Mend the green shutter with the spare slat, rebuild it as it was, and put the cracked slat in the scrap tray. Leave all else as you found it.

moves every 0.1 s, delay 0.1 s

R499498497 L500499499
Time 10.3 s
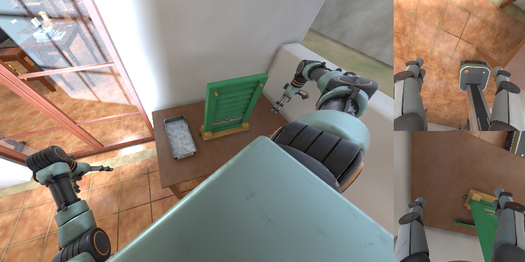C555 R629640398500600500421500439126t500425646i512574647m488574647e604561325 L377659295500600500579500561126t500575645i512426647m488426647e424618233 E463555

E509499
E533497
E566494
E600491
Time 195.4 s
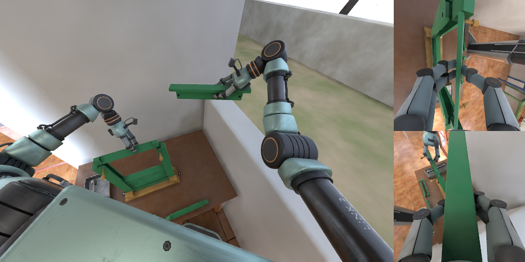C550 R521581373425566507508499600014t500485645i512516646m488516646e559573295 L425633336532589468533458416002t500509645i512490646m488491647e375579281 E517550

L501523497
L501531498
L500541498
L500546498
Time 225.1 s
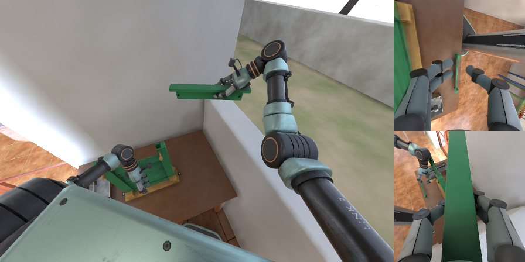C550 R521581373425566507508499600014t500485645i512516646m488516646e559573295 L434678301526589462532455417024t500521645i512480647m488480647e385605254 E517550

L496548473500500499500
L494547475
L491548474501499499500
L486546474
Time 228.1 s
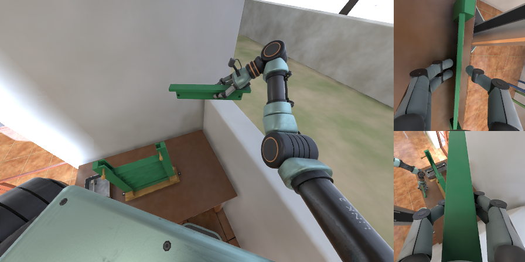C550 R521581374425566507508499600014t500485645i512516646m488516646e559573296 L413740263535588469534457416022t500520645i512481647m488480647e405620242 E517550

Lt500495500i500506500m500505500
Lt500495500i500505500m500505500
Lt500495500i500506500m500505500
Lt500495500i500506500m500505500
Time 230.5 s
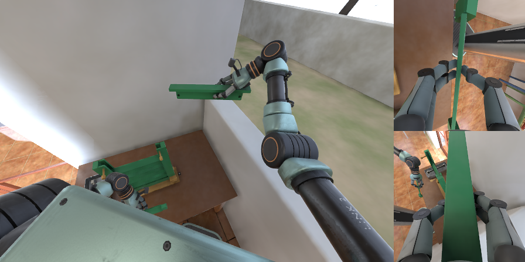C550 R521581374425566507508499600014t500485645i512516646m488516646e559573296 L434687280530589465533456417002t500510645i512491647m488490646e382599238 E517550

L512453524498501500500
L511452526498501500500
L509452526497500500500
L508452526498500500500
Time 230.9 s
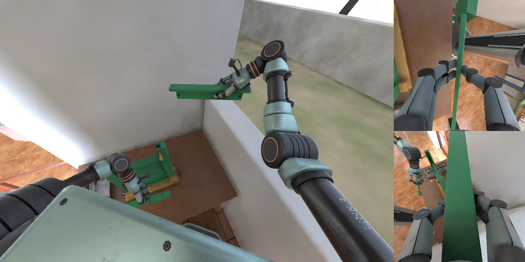C550 R521581373425566507508499600014t500485645i512516646m488516646e559573296 L439668291529588462532453418002t500510645i512491647m488490646e375591253 E517550

L507453526498500500500
L506453526
L503453526499500499500
L500453528
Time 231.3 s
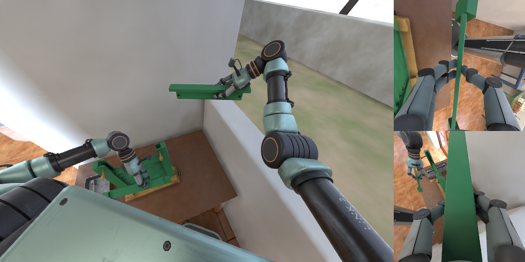C550 R521581373425566507508499600014t500485645i512516646m488516646e559573295 L442648302529587459532451419002t500510645i512491647m488490646e371580268 E517550

L496455531
L491460532501499499500
L484466535503499498500
L477473537504498498500
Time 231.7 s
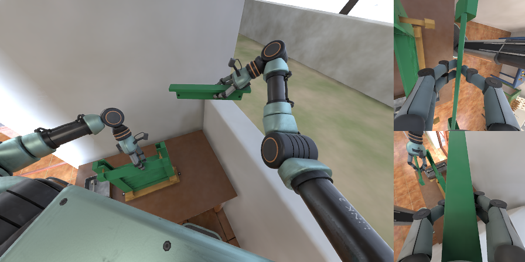C550 R521581373425566507508499600014t500485645i512516646m488516646e559573295 L439631316530587460532451419002t500510645i512491647m488490646e371571278 E517550

L472482537504497498500
L471488534505497498500
L476493526504498499500
L483496516503499500500
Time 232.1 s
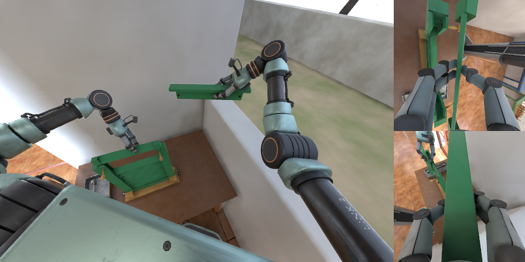C550 R521581373425566507508499600014t500485645i512516646m488516646e559573295 L428624333534588467534455417002t500510645i512491647m488490646e371565281 E517550

L492498506
hold
L500498497
hold
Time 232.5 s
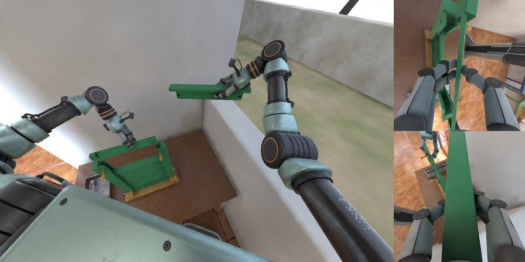C550 R521581373425566507508499600014t500485645i512516646m488516646e559573295 L425624336535588468534457416002t500510645i512491647m488490646e372568282 E517550

L500500497
L500507497501499501500
L501514497501498501500
L501517496501498501500
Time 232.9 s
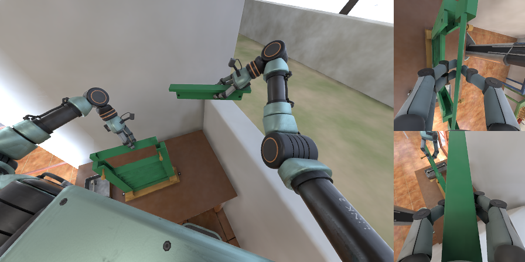C550 R521581373425566507508499600014t500485645i512516646m488516646e559573295 L425626336534589469535458416002t500510645i512491647m488490646e372569282 E517550

L501517496501498501500
L501515497
L501514497
L500515498
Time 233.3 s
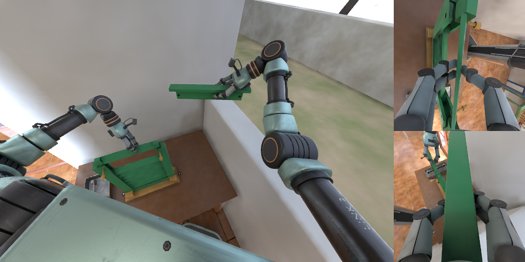C550 R521581373425566507508499600014t500485645i512516646m488516646e559573295 L425634336534589470537458417002t500510645i512491647m488490646e373575280 E517550

L500519498
L500527498
L500533497
L500531497
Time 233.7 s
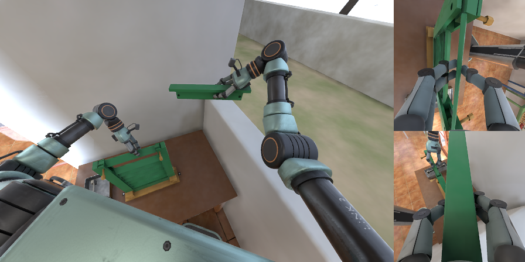C550 R521581373425566507508499600014t500485645i512516646m488516646e559573295 L425644336534589470537458417002t500510645i512491647m488490646e377585279 E517550

L501522498
L501515498
L501510498
L500504498
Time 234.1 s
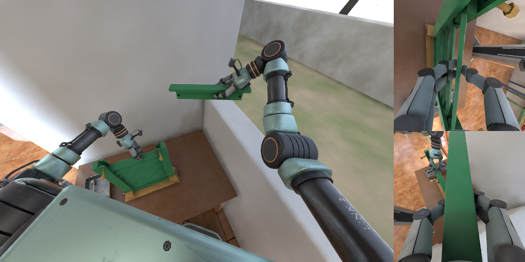C550 R521581373425566507508499600014t500485645i512516646m488516646e559573295 L425653336534589470537458417002t500510645i512491647m488490646e382595277 E517550

hold
hold
R503501495501499503500 L501499498t500490495i500510496m500509496
R507504492502499506500 L501500498t500499500i500501500m500501500
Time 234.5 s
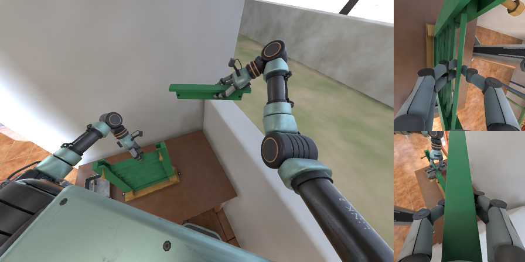C550 R521581373425566507508499600014t500485645i512516646m488516646e559573295 L425654336534589470537458417002t500510645i512491647m488490646e382596277 E517550

R513509487504498510500 Lt500501500i500499500m500498500
R519512483505498512500 Lt500502500i500497500m500497500
R528519480505499512500 Lt500503499i500496499m500496499
R536523480504501509500 L500497499t500508500i500491500m500493500
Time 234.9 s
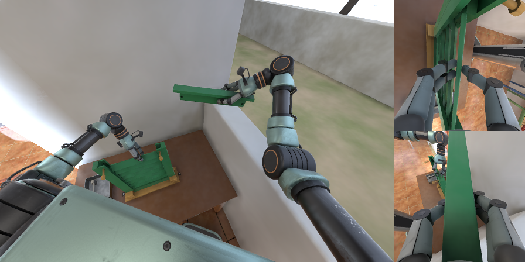C550 R526586368417555508506494600014t500485645i512516646m488516646e562583291 L425655336534589470537458417007t500512645i512488647m488488647e383596277 E517550

R540527482502503505500 L498490503t500516500i500484500m500485500
R541527485500505501500 L497482509t500521501i500479500m500480501
R540528487498506498500 L501475517502501498500m500484500
R537529488496506495500 L507472526505503495500m500490500
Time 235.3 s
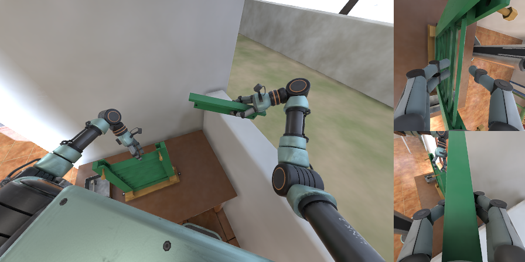C550 R542597362415550514512493599014t500485645i512516646m488516646e571596283 L424650339534589471537459417041t500530646i512471647m488472647e382595279 E517550

R528528491495507493500 L516474534508505492500
R518527494494507491500 L524478540510507489500
R506519497494505492500 L530481542511508488500
R498510499496503495500 L533483542511508489500
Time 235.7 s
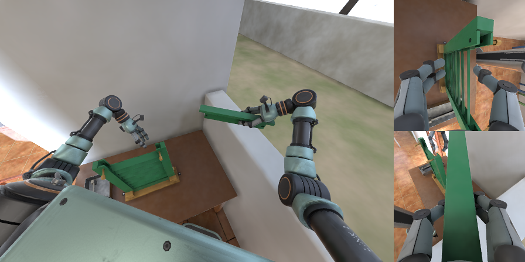C550 R553609360422560518521498598014t500485645i512516646m488516646e576601278 L432640355544587478525465410053t500535646i512465647m488465647e390598288 E517550

R497503500498502497500 L536484540511508489500
L538484537510508489500
L540483535510508490500
L541482534509508491500
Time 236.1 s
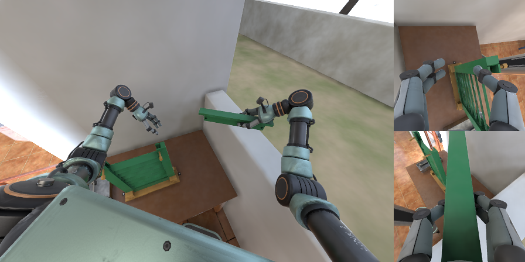C550 R552611360425564518524500597014t500485645i512516646m488516646e575602277 L447634371555582484509475404053t500535646i512465647m488465647e406602301 E517550

R501498497 L542480533509508491500
L542479530509508491500
L543476526509510491500
L543474521508511492500
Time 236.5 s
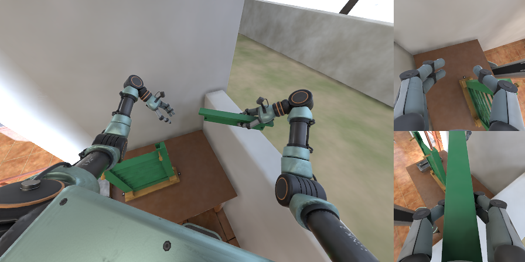C550 R552611360425564518523500597014t500485645i512516646m488516646e574602277 L464626386564576486494487401053t500535646i512465647m488465647e422598314 E517550

L542470514507512494500
L540468506506513495500
L531472500505511497500
L521479498504508498500
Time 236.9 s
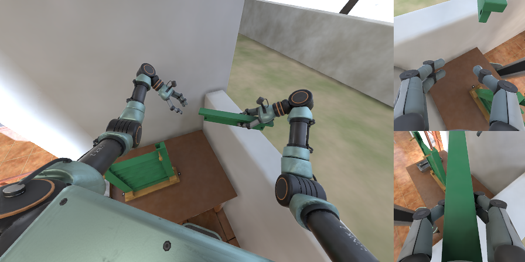C550 R551611360425564518523500597014t500485645i512516646m488516646e574602277 L481614391568571481475497403053t500535646i512465647m488465647e436589323 E517550

L509488497
L503495497
L500499498500500499500
hold
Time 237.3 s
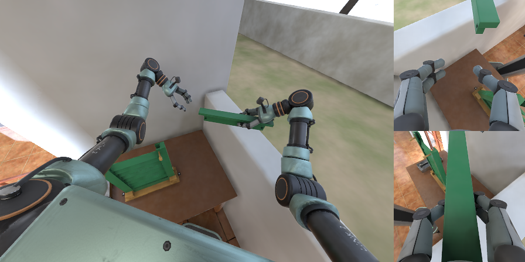C550 R551611360425563518523500597014t500485645i512516646m488516646e574602277 L485610391567571479470500404053t500535646i512465647m488465647e440586325 E517550

hold
hold
hold
hold
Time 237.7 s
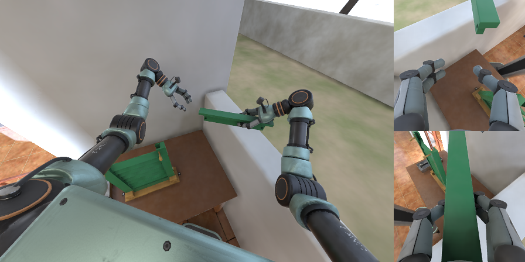C550 R551611360425563518523500597014t500485645i512516646m488516646e574602277 L485610391568571479470500405053t500535646i512465647m488465647e440585325 E517550

R499499499 L499499496
hold
hold
hold
hold
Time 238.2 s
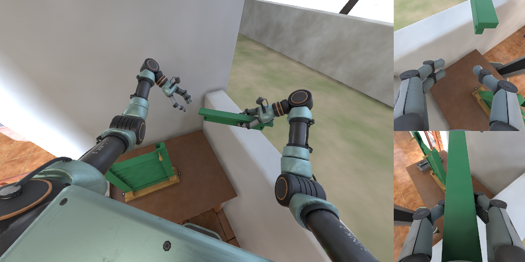C550 R551611360425563518523500597014t500485645i512516646m488516646e574602277 L485610391568571479470500405053t500535646i512465647m488465647e440586325 E517550

B497503506
B491508518
B485514532
B479520543
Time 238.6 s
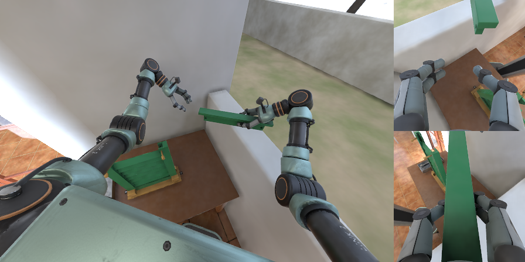C550 R551612359424563518523501597014t500485645i512516646m488516646e573602276 L484610391567571479470500405053t500535646i512465647m488465647e439586325 E517550

B473525555
R494497497 B467529565
B464531571
L500498497 B461533576
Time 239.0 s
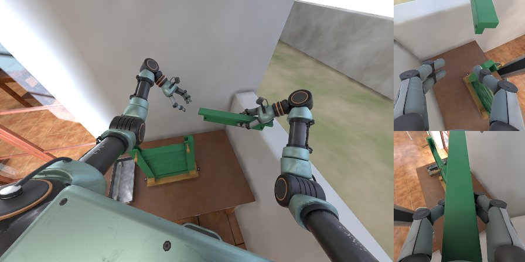C550 R551611359425563518523501597014t500485645i512516646m488516646e577602275 L485610390568571479470500405053t500535646i512465647m488465647e444586326 E517550

B460534579
B461534578
B462533577
B464531573
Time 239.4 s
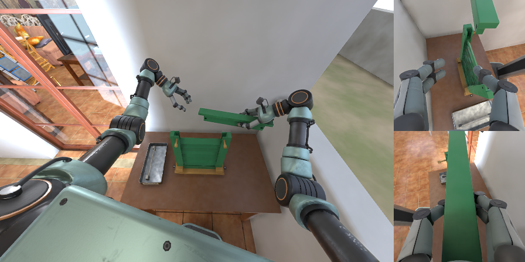C550 R551611359425564518523501597014t500485645i512516646m488516646e578602276 L485610391568570479470500404053t500535646i512465647m488465647e445586327 E517550

B466529568
B470526560
B476522549
B482516538
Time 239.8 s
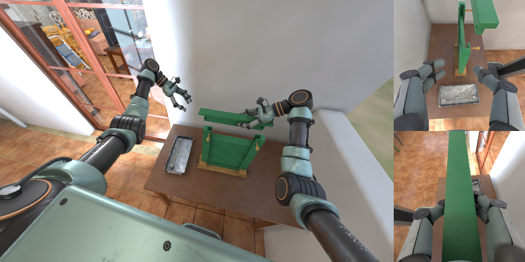C550 R552611360425564518523500597014t500485645i512516646m488516646e578602276 L486610391568570479470500404053t500535646i512465647m488465647e445586327 E517550

B489510524
B495505511
hold
hold
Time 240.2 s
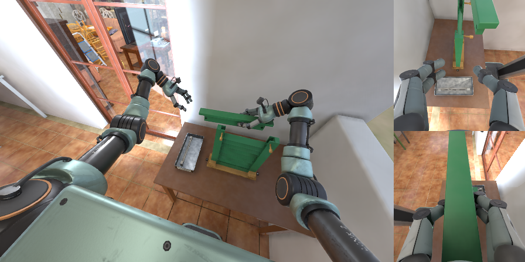C550 R552611360425564518523500597014t500485645i512516646m488516646e576602278 L486610392568570479470500404053t500535646i512465647m488465647e442586326 E517550

hold
hold
hold
hold
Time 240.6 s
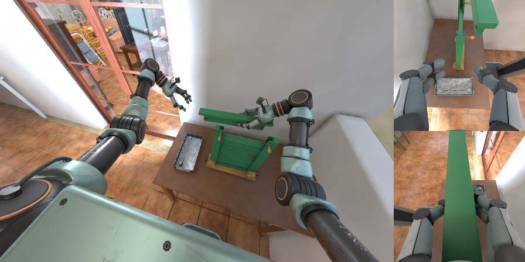C550 R551612360425563518523501597014t500485645i512516646m488516646e573602277 L485610391568571479470500405053t500535646i512465647m488465647e439586325 E517550

hold
hold
hold
hold
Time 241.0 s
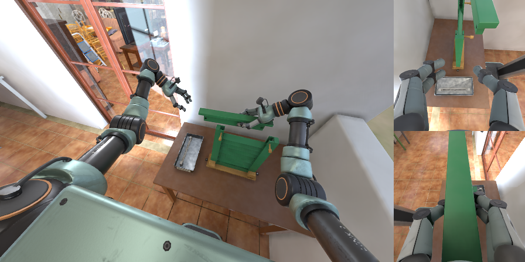C550 R551611360425563518523500597014t500485645i512516646m488516646e574602277 L485610391568571479470500404053t500535646i512465647m488465647e440586325 E517550

R502507492501499501500 L509501497
R505516484502499501500 L519503497501499499500
R514526475503498501500 L533504494
R524529469503497500500 L543503491501499499500
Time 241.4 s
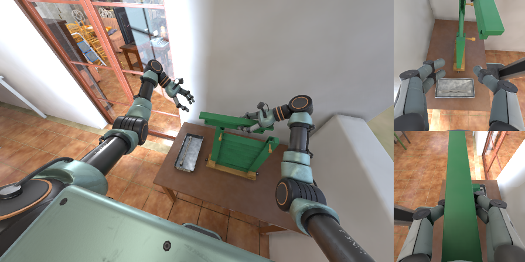C550 R553616356424563518522499597014t500485645i512516646m488516646e575605274 L490612391568570480471501404053t500535646i512465647m488465647e442586324 E517550

R536528470 L551501486
R544523478500500498500 L553499483
R543515496498504497500 L551498481500500501500
R536509512497507497500 L550499480499501501500
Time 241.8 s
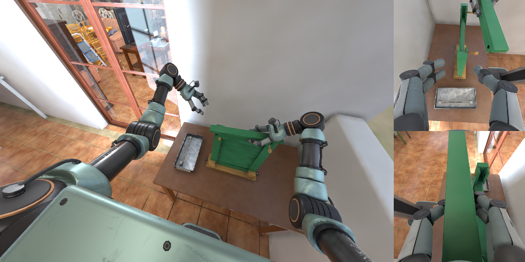C550 R567628347425564518521497598014t500485645i512516646m488516646e583611264 L510612386569570480471501404053t500535646i512465647m488465647e452591322 E517550

R518503521498507498500 L546501480
R502501521499506499500 L541504481500501500500
R494500513 L531505483500501500500
L520504487
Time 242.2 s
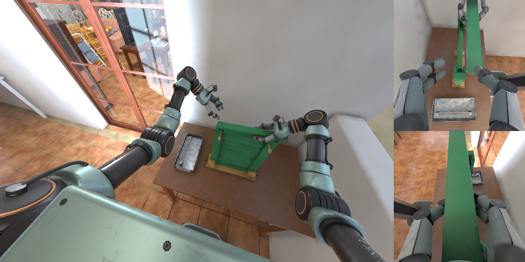C550 R574630355428566523530500595014t500485645i512516646m488516646e587606267 L530614378568571479470500405053t500535646i512465647m488465647e464593317 E517550

L509502492500500500500
L503500496
hold
hold
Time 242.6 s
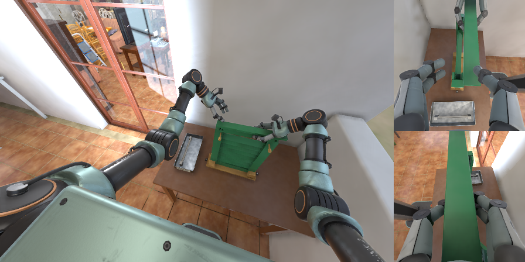C550 R574630355429566523530499595014t500485645i512516646m488516646e586606269 L534615376567571479470500405053t500535646i512465647m488465647e468594316 E517550

hold
hold
R498497498 L498498499
R498497499 L497499499
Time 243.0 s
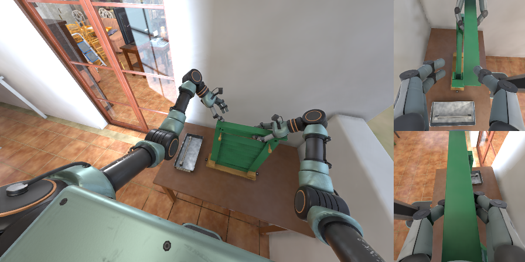C550 R574630355429566523530499595014t500485645i512516646m488516646e586606268 L534615376567571479470500405053t500535646i512465647m488465647e468594315 E517550

R498498499 L497499499
hold
hold
hold
R501498505500500501500
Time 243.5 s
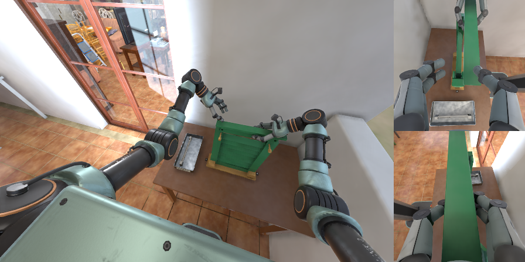C550 R574630355429566523530499595014t500485645i512516646m488516646e586606269 L533615377567571479470500405053t500535646i512465647m488465647e468594316 E517550

R502498512500500502500
R503499516500500503500
R503503515 L500500498
R502506509 L504507496
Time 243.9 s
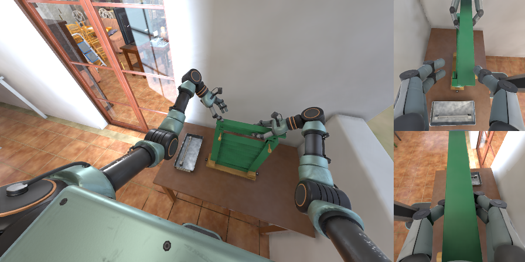C550 R574630360427564523530501595014t500485645i512516646m488516646e587601273 L533615377567571479470500405053t500535646i512465647m488465647e468594316 E517550

R500508502 L510514494
R500508498501501500500 L514520492
R500506498 L516523492
L516524492
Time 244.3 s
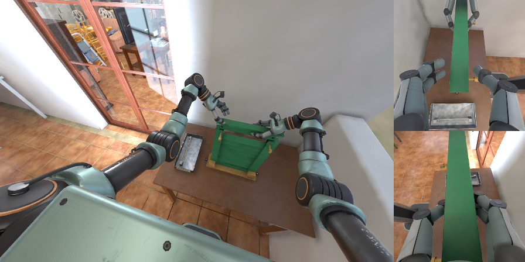C550 R575634363426564523530500595014t500485645i512516646m488516646e587599275 L537620375567571478470500405053t500535646i512465647m488465647e470595314 E517550

L516522493
L514519494
L512516494
L509512495
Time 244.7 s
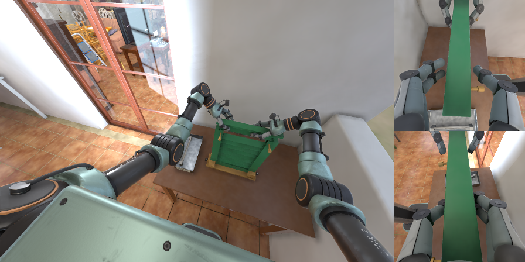C550 R575635363427564524531500595014t500485645i512516646m488516646e587599275 L544630373567571478470500405053t500535646i512465647m488465647e473596312 E517550

L506508495
L503503496
hold
hold
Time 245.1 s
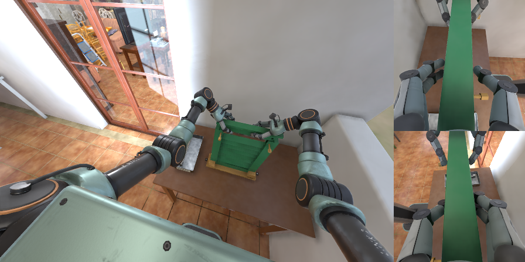C550 R575635363427564524531500595014t500485645i512516646m488516646e587599275 L547634372567571478470500405053t500535646i512465647m488465647e475596311 E517550

hold
Lt500494500i500505500m500505500
hold
Lt500494500i500505500m500505500
Lt500494500i500505500m500505500
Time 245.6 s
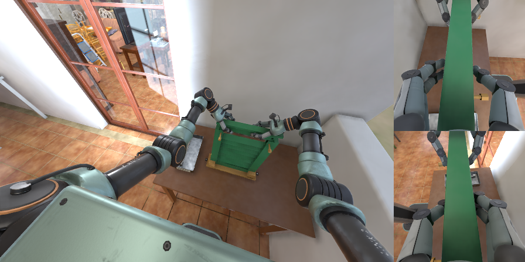C550 R575635363427564524531500595014t500485645i512516646m488516646e587599275 L547634372567571479470500405045t500531646i512469647m488469647e475597311 E517550

Lt500494500i500505500m500505500
Lt500494500i500505500m500505500
Lt500494500i500505500m500505500
Lt500494500i500505500m500505500
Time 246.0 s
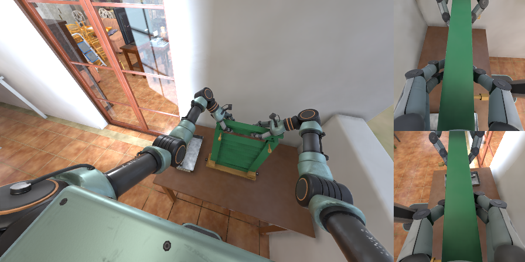C550 R575635363427564524531500595014t500485645i512516646m488516646e587599275 L547634372567571479470500405033t500524646i512474647m488474647e475597311 E517550

Lt500494500i500505500m500505500
Lt500494500i500505500m500505500
Lt500494500i500505500m500505500
Lt500494500i500505500m500505500
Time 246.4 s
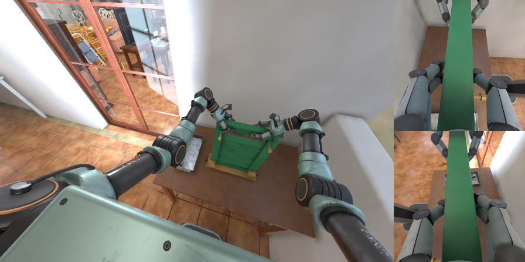C550 R575635363427564524531500595014t500485645i512516646m488516646e587599275 L547634372567571479470500405020t500517646i512480647m488480647e475597311 E517550

Lt500499500i500506500m500502500
Lt500494497i500504498m500504498
Lt500485493i500510496m500511496
Lt500477489i500515494m500516494
Lt500477488i500517493m500517493
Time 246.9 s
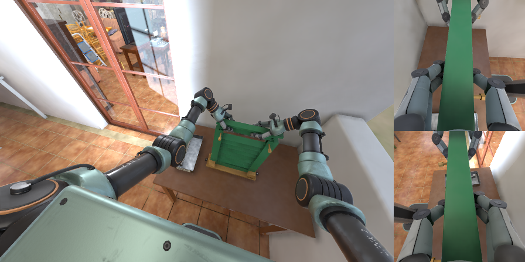C550 R575635363427564524531500595014t500485645i512516646m488516646e587599275 L547634372567571479470500405015t500514646i512482647m488482646e475597311 E517550

Lm500518493
R499500498 L499501499i500518493
R499504498 L499504499
R499507498 L498507499
R498510498 L498510499
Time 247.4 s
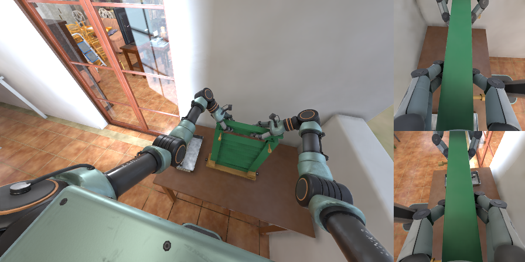C550 R575635363427564524531500595014t500485645i512517646m488516646e587599275 L547635372567571479470500405014t500514645i512482646m488483646e475596311 E517550

R499514498 L498514499
R499518498 L499518499
R499521499 L499519500
R499520499 L499518500
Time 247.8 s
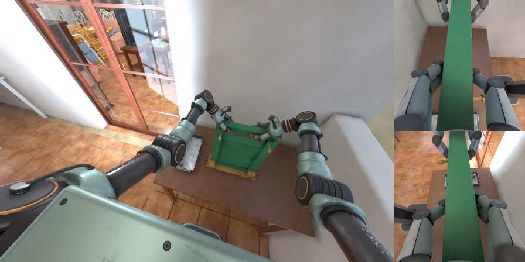C550 R576638364426563525531499595014t500486645i512517646m488517646e587598277 L548638373568570479470501405014t500513645i512482646m488482646e476596313 E517550

R499516498 L498516500
R499519498 L499516499
R499520498 L499516500
R499519498 L499516500
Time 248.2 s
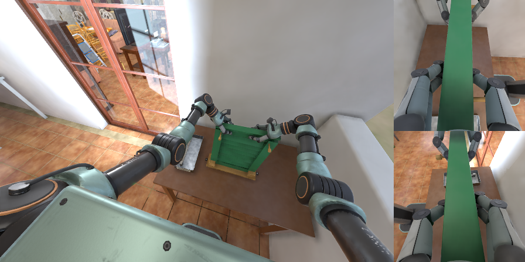C550 R576642364426563525531499595014t500486645i512517646m488517645e587597278 L548643373568570479470501405014t500514645i512483646m488483646e475595314 E517550

R499516498 L499512499
L499511499
hold
R499508498
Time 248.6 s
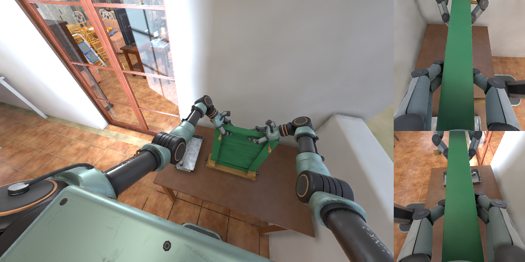C550 R576645364426563525531499595014t500486645i512517646m488517646e587597279 L548645373568570479470501405014t500514645i512483646m488483646e475595314 E517550

hold
R499509498 L498510499
R499511499 L498513499
R499513499 L498515499
R499514498
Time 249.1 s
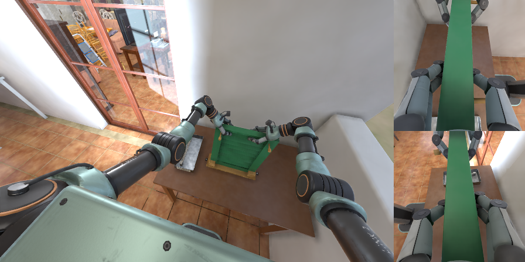C550 R576645365426563525531499595014t500486645i512517646m488517646e587596279 L548645374568570479470502405014t500514645i512483646m488483646e475595315 E517550

R499515499
hold
hold
hold
